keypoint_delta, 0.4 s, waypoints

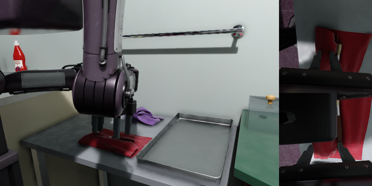R -77 327 702, -10 98 -19, 46 21 86, 64. L -178 328 751, -10 98 -18, 46 21 86, 22. Base. Camera 1104, -1 25 97, 100 4 0

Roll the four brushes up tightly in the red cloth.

R500500500 L500500500497499493503502505 B500500500
